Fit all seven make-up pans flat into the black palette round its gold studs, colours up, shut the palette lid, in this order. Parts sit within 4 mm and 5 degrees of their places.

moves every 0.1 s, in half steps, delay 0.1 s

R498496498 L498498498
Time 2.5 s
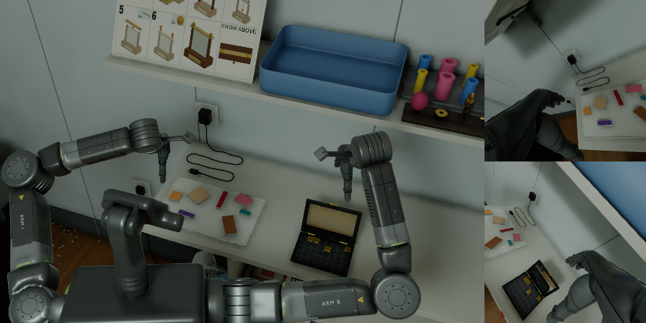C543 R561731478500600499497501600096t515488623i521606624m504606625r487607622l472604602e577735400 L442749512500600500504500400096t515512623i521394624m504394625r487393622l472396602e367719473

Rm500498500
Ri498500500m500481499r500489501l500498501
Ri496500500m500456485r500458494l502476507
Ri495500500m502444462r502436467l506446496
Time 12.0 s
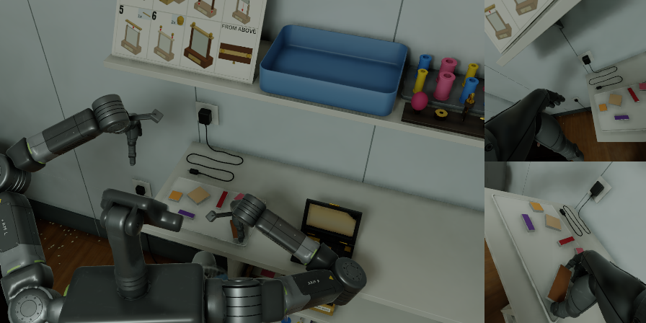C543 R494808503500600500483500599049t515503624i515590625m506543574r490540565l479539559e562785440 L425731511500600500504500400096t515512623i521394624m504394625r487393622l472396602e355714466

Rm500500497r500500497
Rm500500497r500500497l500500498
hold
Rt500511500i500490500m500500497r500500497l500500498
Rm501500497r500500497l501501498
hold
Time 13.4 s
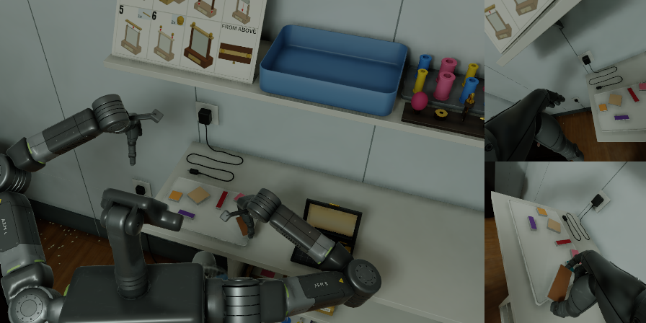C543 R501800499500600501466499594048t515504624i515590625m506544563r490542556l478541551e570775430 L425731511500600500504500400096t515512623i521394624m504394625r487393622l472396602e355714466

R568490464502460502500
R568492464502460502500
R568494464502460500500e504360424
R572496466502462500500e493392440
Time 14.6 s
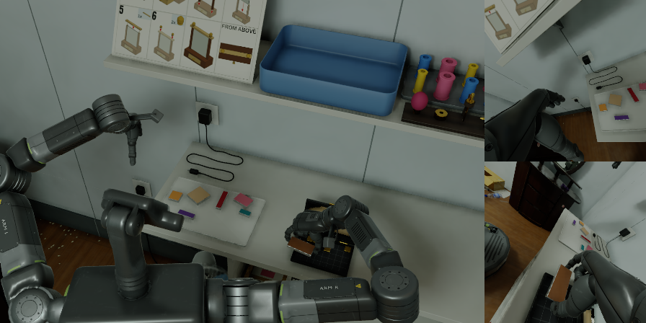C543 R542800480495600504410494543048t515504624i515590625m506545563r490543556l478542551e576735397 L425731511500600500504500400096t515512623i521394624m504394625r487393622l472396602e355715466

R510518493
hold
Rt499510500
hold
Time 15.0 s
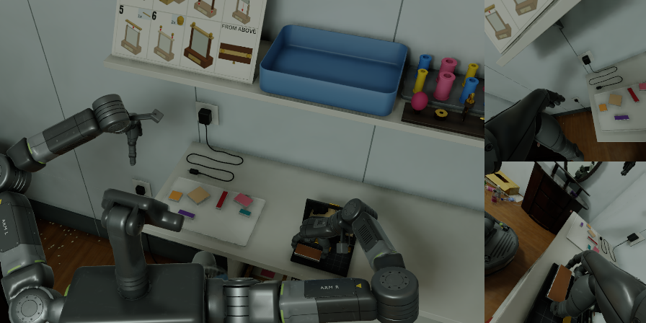C543 R545804478494600503406494535048t515504624i515590625m506545563r490543556l478542551e577736398 L425731511500600500504500400096t515512623i521394624m504394625r487393622l472396602e355715466

hold
hold
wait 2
R500500496
R500502492498500502500
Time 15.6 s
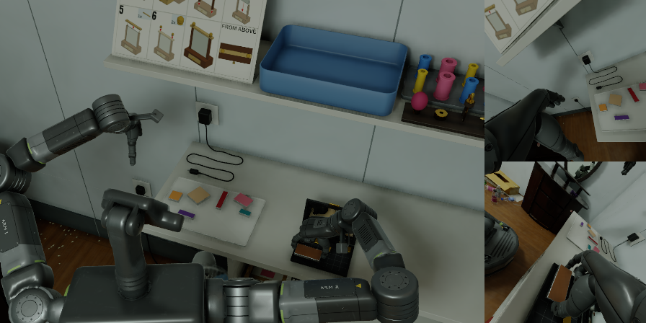C543 R545804478495600503406494535048t514504624i515590625m506545563r490543556l478542551e577736398 L425731511500600500504500400096t515512623i521394624m504394625r487393622l472396602e355715466

R500504494
R500504496
R498506498
R498508498
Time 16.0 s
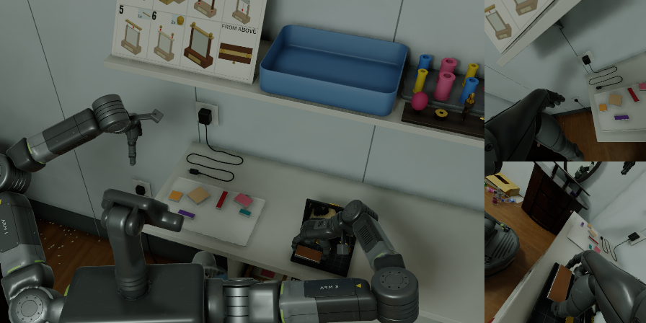C543 R546805477494600502407493535048t514504624i515590625m506545563r490543556l478542551e577736398 L425731511500600500504500400096t515512623i521394624m504394625r487393622l472396602e355715466

Rt501510500
hold
hold
Rt501508500i501492500
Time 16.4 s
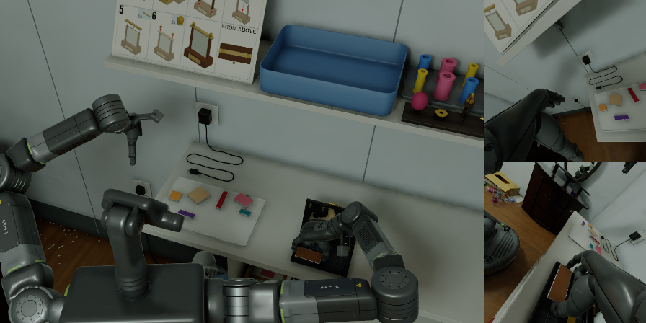C543 R546806477494600502407494535048t514504624i515590625m506545563r490543556l478542551e577737398 L425731511500600500504500400096t515512623i521394624m504394625r487393622l472396602e355715466

Rt500503500i500497500
Rt500499500i500501500
Rt500499500i500501500
Rt500498500i500502500
Rt500498500i500502500
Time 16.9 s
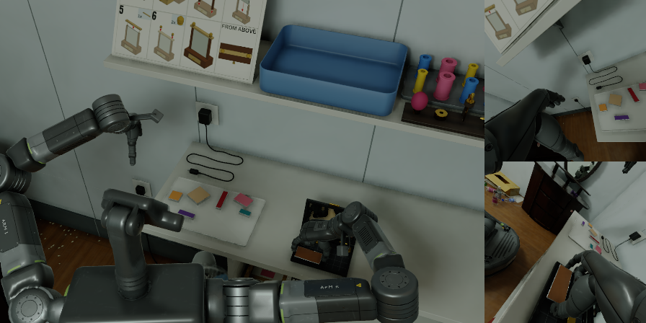C543 R546806477494600502407494535051t514502624i515591625m506545563r490543556l478542551e577737398 L425731511500600500504500400096t515512623i521394624m504394625r487393622l472396602e355715466

Rt500497500i500502500m500500501
Rt500498500m500499505r500499502l500500503
Rm500498507r500498506l501498505
Rm500498508r500498504l500499503
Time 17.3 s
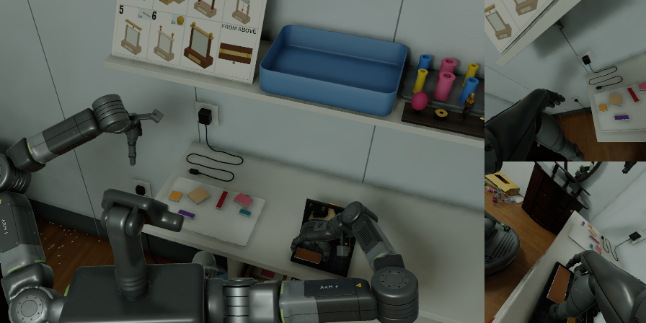C543 R546806477494600502407494535054t514500624i515593625m506544566r490543557l478542553e577737398 L425731511500600500504500400096t515512623i521394624m504394625r487393622l472396602e355715466

Rm500500506r500498506l501498505
Rm500500504r500499505
hold
Rl500500502
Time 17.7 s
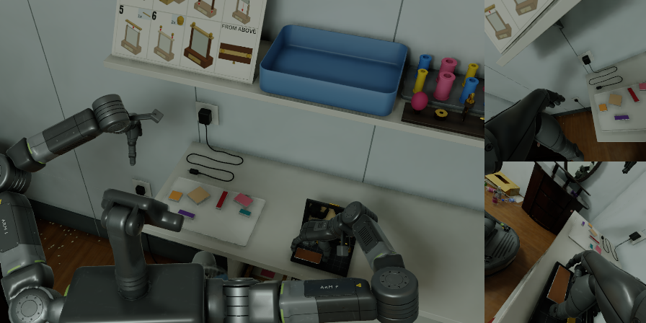C543 R546806477494600502407494535053t514500624i515593625m506543573r490540564l479539558e577737398 L425731511500600500504500400096t515512623i521394624m504394625r487393622l472396602e355715466

Rm500500501r500500502
Rr500500501
R498490498
R498476498
R490462507500502498500t500506500i500494500
R475458525500504498500
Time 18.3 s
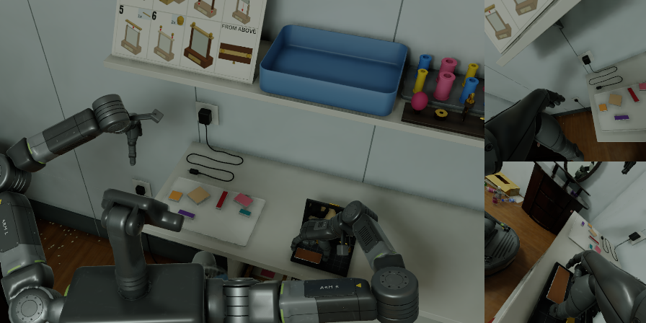C543 R546805477494600502407494535053t514500624i515593625m506543574r490540566l478539560e577736398 L425731511500600500504500400096t515512623i521394624m504394625r487393622l472396602e355715466

R455464548498508498500t500506500i500494500
R438474569498512498500i500497500
R426482582498514498500t501508500i501492500m500500498r500500498l501500499
R419486588500514498500t500502500i500499500m500501500r500500501l501500500
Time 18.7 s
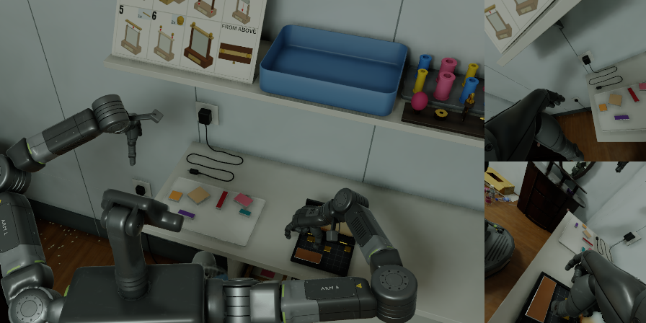C543 R539798485495600501408495539044t514506624i515587625m506543574r490540566l478539560e578742403 L425731511500600500504500400096t515512623i521394624m504394625r487393622l472396602e355715466

R419490590500514498500r500500501
R419492588500516498500t500498500m500500501r500500501
R417494590500516498500
R419498588500514496500
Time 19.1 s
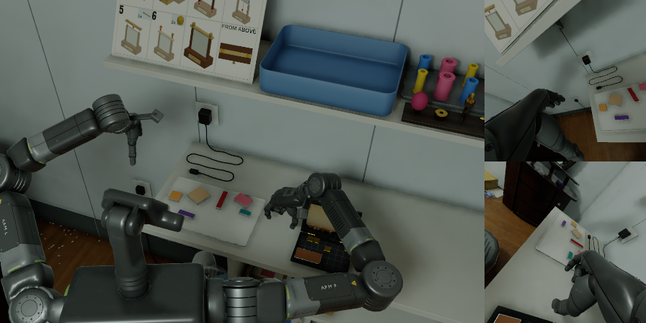C543 R524797502497600501412497548041t515508624i515585625m506544574r490540566l479539560e575763423 L425731511500600500504500400096t515512623i521394624m504394625r487393622l472396602e355715466

R419502588500514496500e442542605
R419504588500514496500e439528599
R421508584500514498500
R430516576500512498500
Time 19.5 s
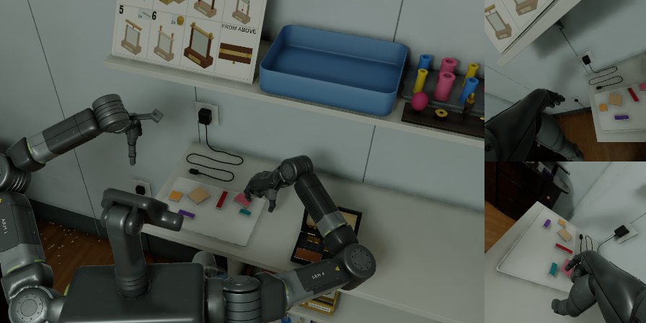C543 R509797520499600500417499556041t515508624i515585625m506543574r490540566l479539560e564773444 L425731511500600500504500400096t515512623i521394624m504394625r487393622l472396602e355714466

R447524559502510498500
R466526536502508498500
R483520515
R494512502
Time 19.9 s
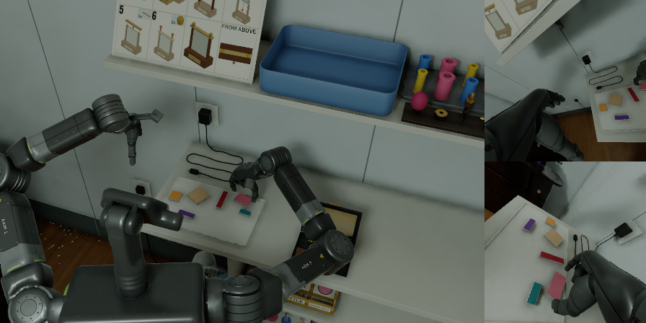C543 R498802532500600500421500562041t515508624i515585625m506543574r490540566l479539560e554776456 L424731512500600500504500400096t515512623i521394624m504394625r487393622l472396602e355714466

hold
R498498498
hold
hold
hold
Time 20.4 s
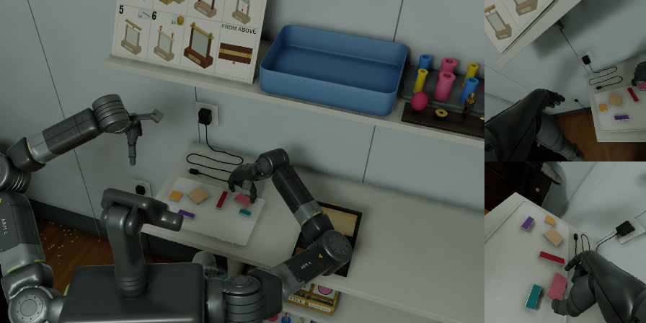C543 R497803533500600500422500562041t515508624i515585625m506543574r490540566l479539560e554777456 L425731511500600500504500400096t515512623i521394624m504394625r487393622l472396602e355714466

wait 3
R500506496
R502514494
R502520494
R500518496
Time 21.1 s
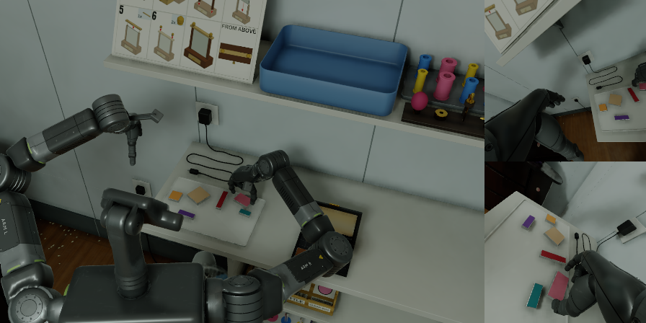C543 R498805533500600500422500562041t515508624i515585625m506543574r490540566l479539560e554778455 L425731511500600500504500400096t515512623i521394624m504394625r487393622l472396602e355714466

R500514498
R498508498500502500500
R498504498
hold
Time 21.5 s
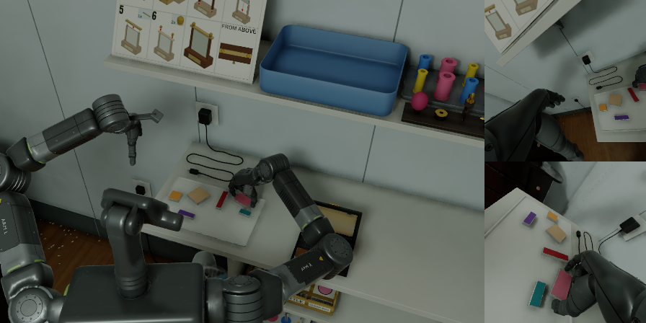C543 R498808532500600500422500563042t515508624i515585625m506543574r490540566l479539560e554779454 L425731511500600500504500400096t515512623i521394624m504394625r487393622l472396602e355714466

hold
Rt501506500i500494500
hold
hold
Rt500505500i500495500
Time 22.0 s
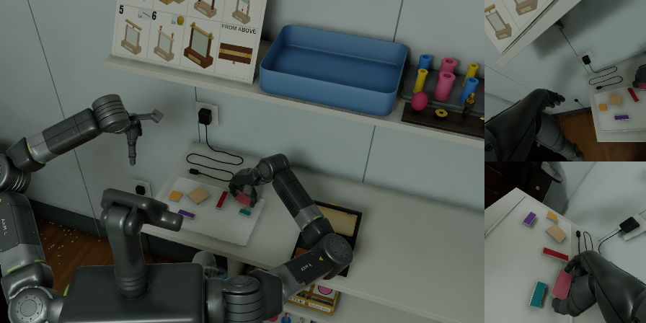C543 R498808532500600500422500563037t515511624i515582625m506543574r490540566l479539560e554779454 L425731511500600500504500400096t515512623i521394624m504394625r487393622l472396602e355714466

Ri500495500
Rt500499500i500499500
Rt501504500i501496500m500500499r500500499l500500499
Rt500509500i501492500m500500497r500500497l500500497
hold
Rt500510499i501491499m500500497r500500497
R500502498i501491499m500500497r500500497l501501498
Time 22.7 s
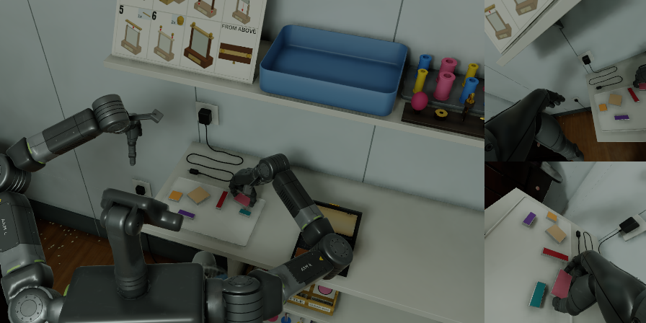C543 R498808532500600500422500563034t515512624i515580625m506544571r490540563l479539557e554779454 L425731511500600500504500400096t515512623i521394624m504394625r487393622l472396602e355714466

hold
Rm500500497r500500497l501501498
R500500498m500500497r500500497l500500498
R498488498
R500474494500498498500m500500497r500501497l500500498
R511460481500494498500
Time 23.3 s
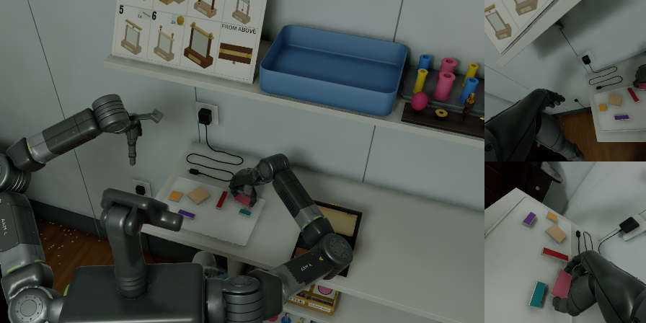C543 R498808532500600500422500563034t515512624i515579625m506544567r490540559l479540554e554779454 L425731511500600500504500400096t515512623i521394624m504394625r487393622l472396602e355714466

R526456459500492498500m500500497l500501498
R543462436498490498500
R556468419498488498500t501509499m500501498r499501499
R569476411498486498500
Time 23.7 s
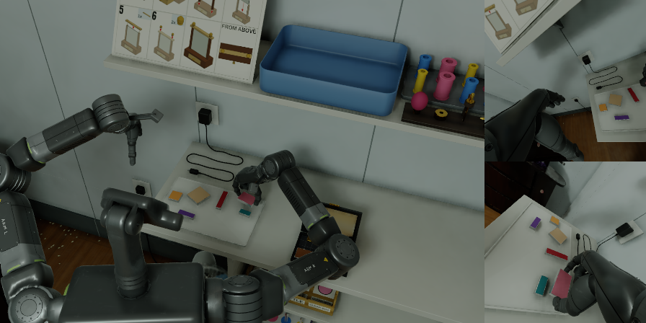C543 R502801526501600500419501559034t515512624i515579625m506544564r491541557l479541552e559775450 L425731511500600500504500400096t515512623i521394624m504394625r487393622l472396602e355714466

R575482412498484498500
R579490416498484496500t501509500r500502499l500501499
R582494418498486496500
R584496418498486496500
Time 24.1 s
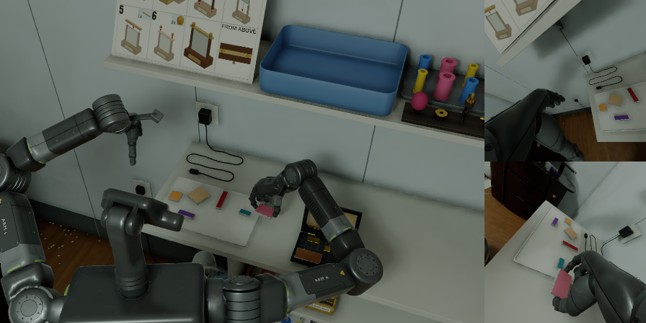C543 R516797510503600500414503551035t515512624i515579625m506545563r490542556l478541551e570769434 L425731511500600500504500400096t515512623i521394624m504394625r487393622l472396602e355714466

R586498422498486498500
R590502427498484498500
R592506431496486498500
R589512441498486496500
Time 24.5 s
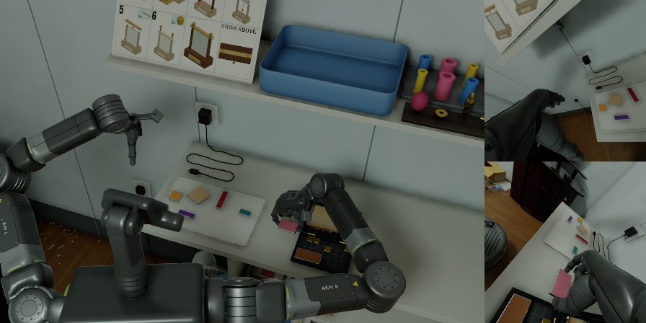C543 R533797495505600499410505542035t515512625i515579625m506545563r490543556l478542551e577756415 L425731511500600500504500400096t515512623i521394624m504394625r487393622l472396602e355714466

R579518454498488496500e500446458
R554522471498490498500e499474478
R529522483e501498490
R510514493e500500498
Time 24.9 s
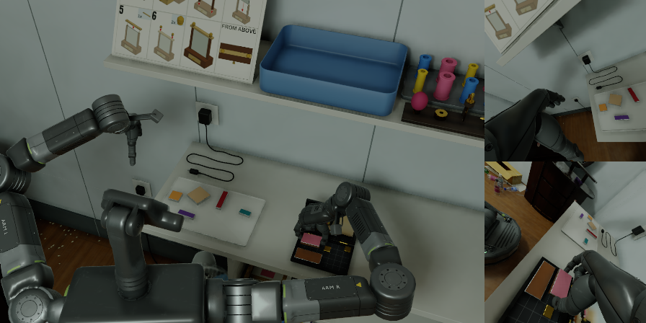C543 R548801486507600499407507535035t515512625i515579625m506545563r490543556l478542551e578744406 L425731511500600500504500400096t515512623i521394624m504394625r487393622l472396602e355715467

R502506496
R498500498500500498500
hold
hold
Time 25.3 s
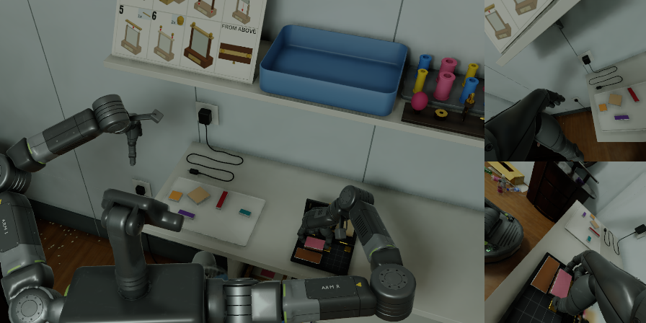C543 R550803485507600498406507534035t515512625i515579625m506545563r490543556l478542551e578744405 L425731511500600500504500400096t515512623i521394624m504394625r487393622l472396602e355715466

hold
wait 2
R498502500
R496504500500500498500
R496506498
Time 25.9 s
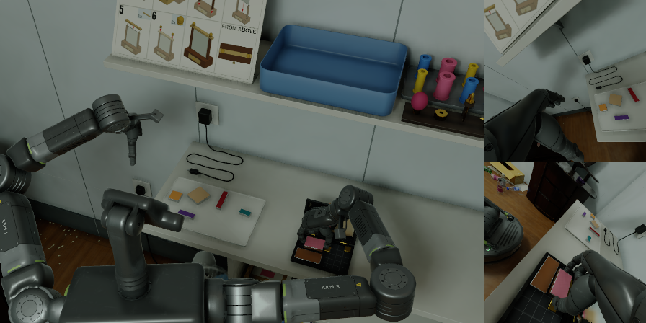C543 R550803485507600499406507534035t515512625i515579625m506545563r490543556l478542551e578744405 L425731511500600500504500400096t515512623i521394624m504394625r487393622l472396602e355714466

R496504498
R498502496
R498502496
R498506496
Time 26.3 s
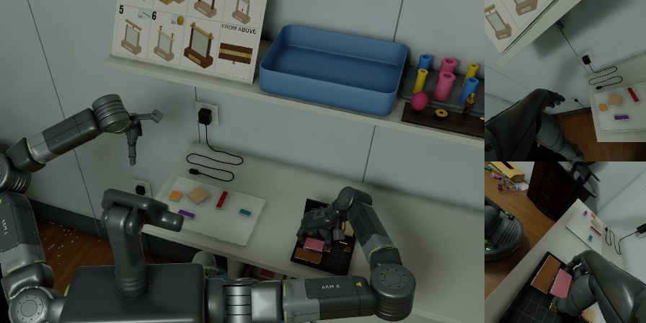C543 R550805485508600498406508534035t515512625i515579625m506545563r490543556l478542551e578744405 L425731511500600500504500400096t515512623i521394624m504394625r487393622l472396602e355714466

R498508498
hold
R498500498
hold
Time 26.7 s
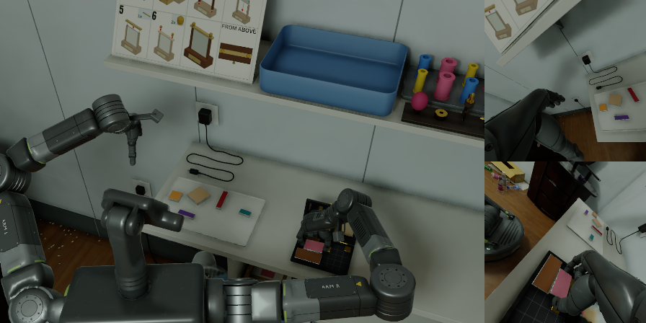C543 R550806485508600498406508534035t515512625i515579625m506545563r490543556l478542551e578744405 L425731511500600500504500400096t515512623i521394624m504394625r487393622l472396602e355714466

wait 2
Rt500505500i500495500
Rt501500500i500499500
Rt500499500i500501500
Rt500498500i500502500
Rt500498500i500502500
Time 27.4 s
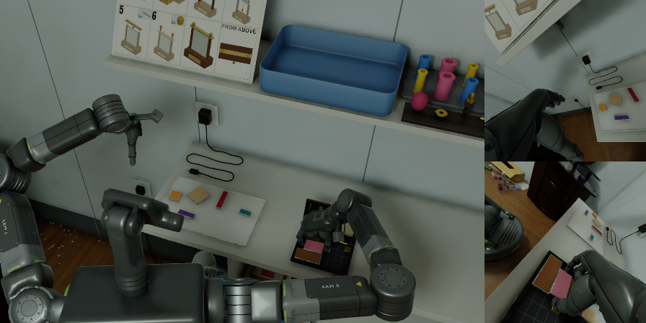C543 R550806485508600498406508534037t516511625i515581625m506545563r490543556l478542551e578744405 L425731511500600500504500400096t515512623i521394624m504394625r487393622l472396602e355714466

Rt500498500i500502500
Rt500499500i500502500m500499505r500499502l500499501
Rm500499506r500498506l501498505
Ri500501500m500501507r500498504l500498504
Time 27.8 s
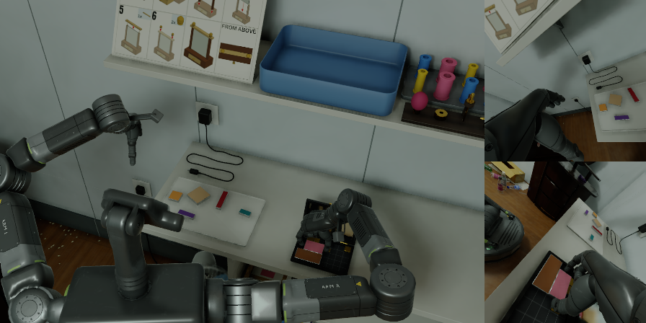C543 R550806485508600498406508534039t516509625i515583625m506544565r490543557l478542551e578744405 L425731511500600500504500400096t515512623i521394624m504394625r487393622l472396602e355714466

Rm500500506r500499507l501498506
Rm500500505r500499505
R498494498m500499504r500499505l501499504
R498482498r500500502
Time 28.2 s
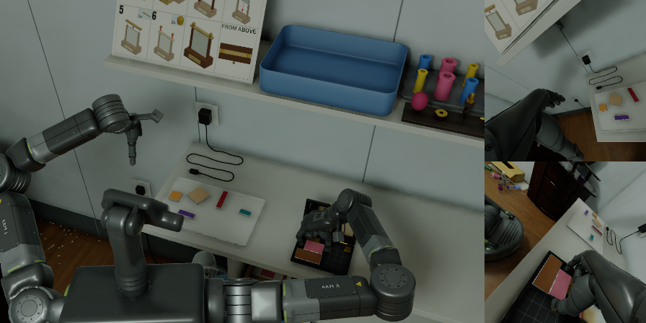C543 R550806485508600498406508534040t516509625i515583625m506544573r490541564l479539558e578744405 L425731511500600500504500400096t515512623i521394624m504394625r487393622l472396602e355714466

R494468502t499499500i500502500r500500501
R475460513500504500500
R453464526500508502500i500502500
R426472542502512502500t500499500
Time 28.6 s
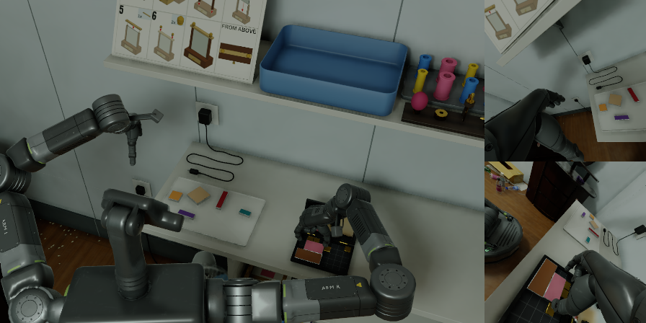C543 R547801486508600498407508536041t515509625i515585625m506543574r490540566l479539559e578744406 L425731511500600500504500400096t515512623i521394624m504394625r487393622l472396602e355714466

R405478555502514502500
R393484562502516502500
R388488564502516502500
R388490564502518502500
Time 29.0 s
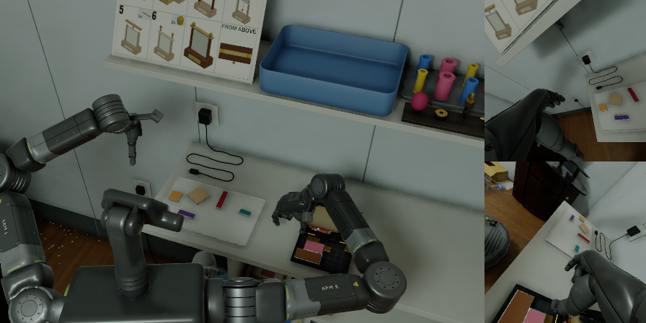C543 R530798497506600498411506544042t515508625i515585625m506543574r490540566l479539559e577757417 L425731511500600500504500400096t515512623i521394624m504394625r487393622l472396602e355715466

R388492564502518502500e457560600
R388494564502518504500
R391496562502516504500
R391498562502516502500
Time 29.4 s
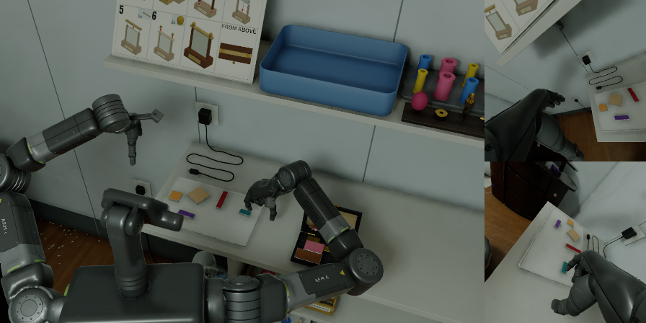C543 R508797510504600498416504554042t515508625i515585625m506543574r490540566l479539559e569770436 L425731511500600500504500400096t515512623i521394624m504394625r487393622l472396602e355714466

R391498562502516502500
R389500562504516502500
R389502562504516502500
R391506562504516502500
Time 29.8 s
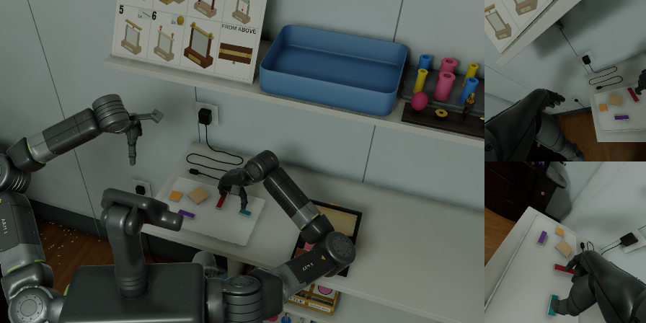C543 R487797522503600499422503563042t515508625i515585625m506543574r490540566l479539559e556776454 L425731511500600500504500400096t515512623i521394624m504394625r487393622l472396602e355714466

R393508562502516502500
R399514559502516504500
R409520551502514502500
R436524537502510502500
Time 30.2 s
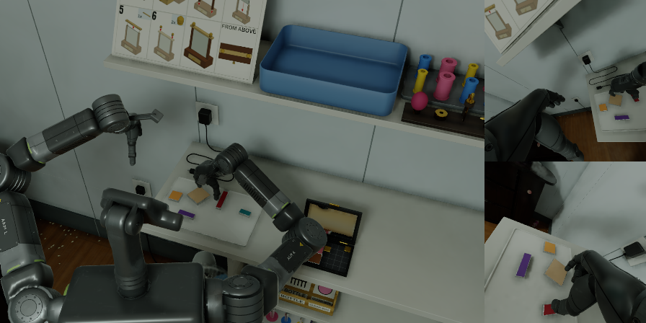C543 R467799535501600499429501571042t515508625i515586625m506543574r490540566l479539559e539778468 L424731511500600500504500400096t515512623i521394624m504394625r487393622l472396602e355714466

R463524522502506502500
R488516507502504502500
R496508500502502500500
R500500498
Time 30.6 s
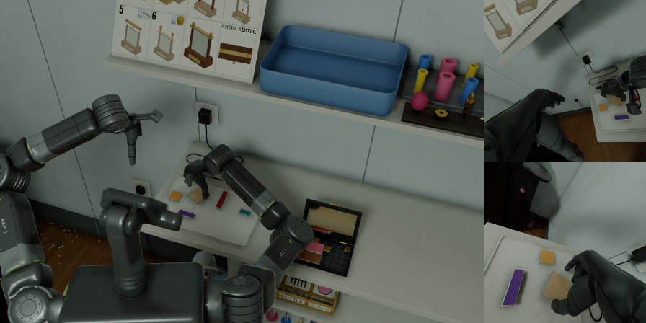C543 R460804539500600500432500574042t515508625i515586625m506543574r490540566l479539559e531780472 L424731511500600500504500400096t515512623i521394624m504394625r487393622l472396602e355714466

hold
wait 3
R502498498
hold
hold
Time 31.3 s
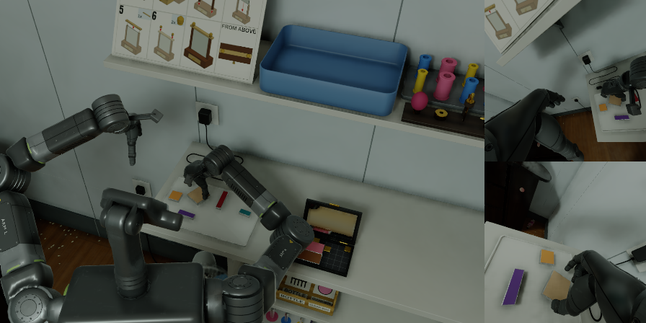C543 R461804539500600500432500574042t515508625i515586625m506543574r490540566l479539559e531781472 L424731511500600500504500400096t515512623i521394624m504394625r487393622l472396602e355714466

R500496498
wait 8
R500506496
R502514494
R502520494
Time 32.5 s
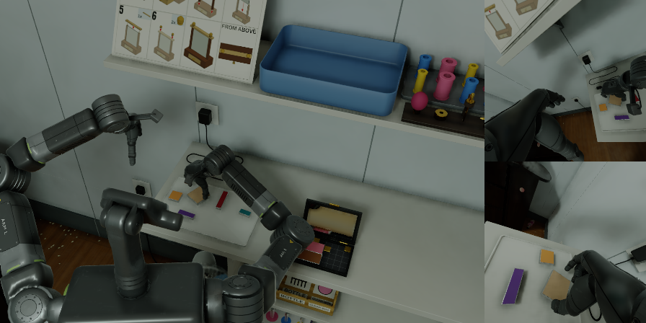C543 R461804539500600500432500574042t515508625i515586625m506543574r490540566l479539559e531781471 L424731511500600500504500400096t515512623i521394624m504394625r487393622l472396602e355714466

R502518496
R500514498
R498510498
hold
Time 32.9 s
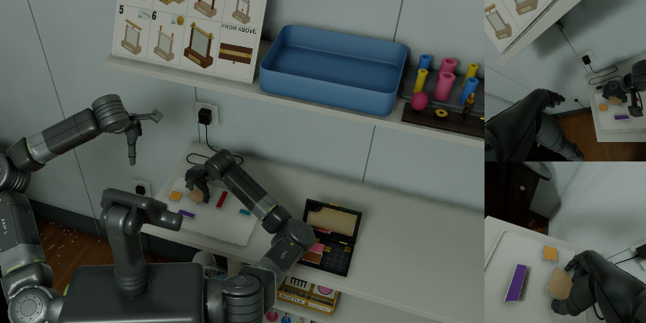C543 R461808538500600500432500574042t515508625i515586625m506543574r490540566l479539559e532783470 L424731511500600500504500400096t515512623i521394624m504394625r487393622l472396602e355714466

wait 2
Rt500502500i500497500
Rt500504500i500495500
hold
Ri500495500
Rt500504500i500495500
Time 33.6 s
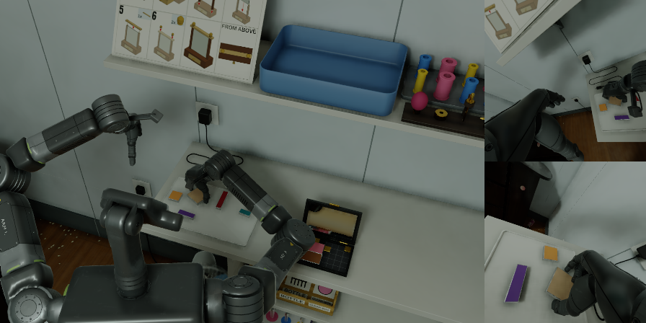C543 R461808538500600500432500574040t514508624i515582625m506543574r490540566l479539559e532783470 L424731511500600500504500400096t515512623i521394624m504394625r487393622l472396602e355714466

Ri500495500
Rt501504500i501495500
Rt501504500i501495500
Rt501500500i501499500
Rt500505500i500495500m500500499r500500499
Rt501509500i501491499m500500497r500500497l500500498
Rl501500497
Rt501510499i501491499m500500497r500500497
Rm500500497r500500497l501501497
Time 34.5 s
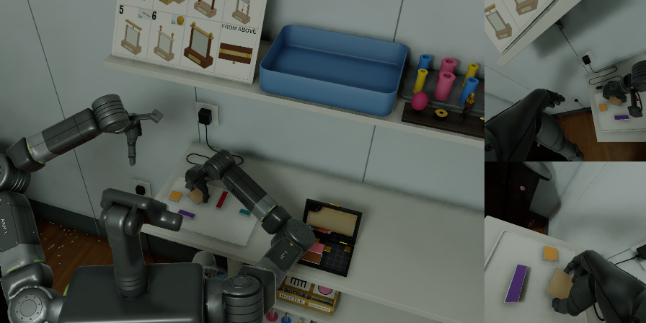C543 R461808538500600500432500574035t515510625i515578625m506544572r490540564l479539557e532783470 L424731511500600500504500400096t515512623i521394624m504394625r487393622l472396602e355714466

hold
Rm500500497r500500497l500500498
Rm500500497r500500497l500500498
hold
R500496498m500500497r500501497l500501498
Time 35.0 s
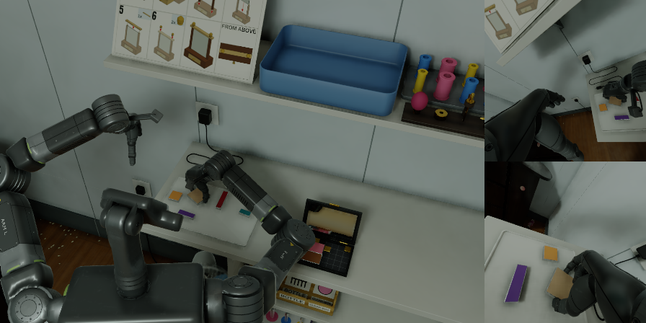C543 R461808538500600501432499574035t515511624i515577625m506544567r490540559l479539554e532783470 L424731511500600500504500400096t515512623i521394624m504394625r487393622l472396602e355714466

R500482498498502500500
R510470493500506500500e510482503
R527460481500512500500m500501498r499501499l500501499
R552462465500518498500
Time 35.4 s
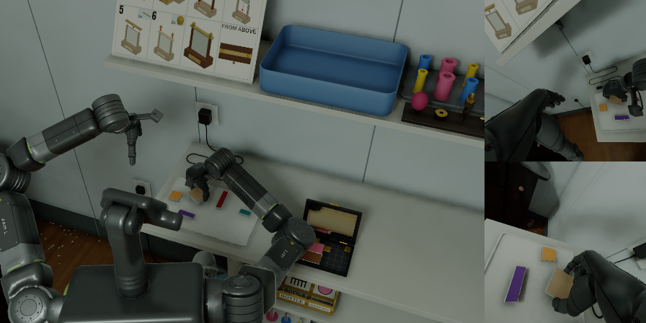C543 R462805538500600500434500575035t515511624i515578625m506544565r491541557l479540552e532782471 L424731512500600500504500400096t515512623i521394624m504394625r487393622l472396602e355714466

R573466450498524498500
R589474441498528498500r500502499l500501499
R597478437498530498500
R600484435496530498500
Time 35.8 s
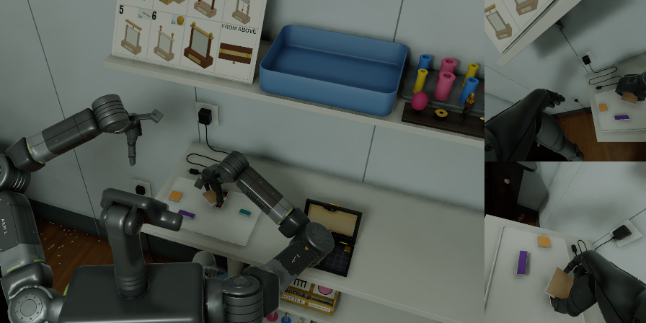C543 R476799528501600499447501585035t515511624i515578625m506545563r490543556l478542551e543779464 L425731511500600500504500400096t515512623i521394624m504394625r487393622l472396602e355714466

R598486435496530498500
R600490433496532498500
R600492433498532498500
R600494433498530498500
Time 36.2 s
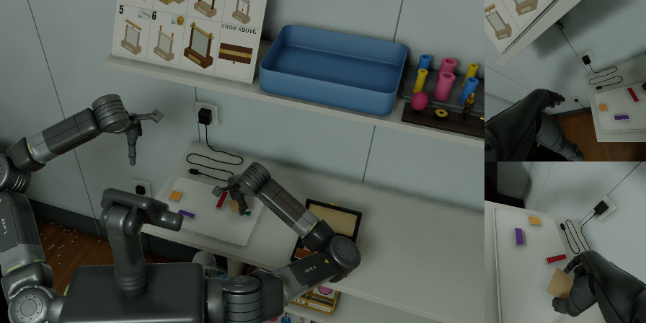C543 R496797516502600498466503594035t515511624i515578625m506545563r490543556l478542550e558777450 L425731511500600500504500400096t515512623i521394624m504394625r487393622l472396602e355714466

R600496435498530498500
R600498435496530498500
R598498435496530498500
R598498433496530498500
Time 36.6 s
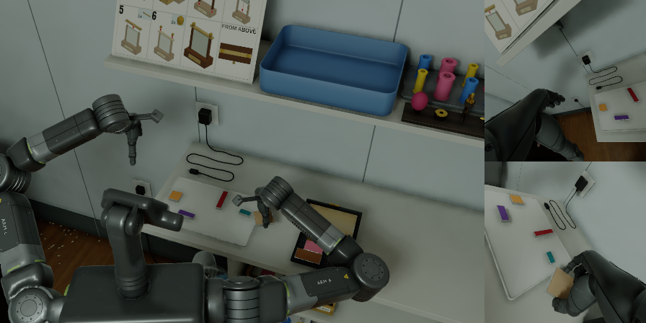C543 R515797503502600496485504599035t515511624i515578625m506545563r490543556l478542550e572768431 L425731511500600500504500400096t515512623i521394624m504394625r487393622l472396602e355714466

R598498433498530498500
R600500433498530498500e512374382
R600502435498532498500
R600502435498532498500
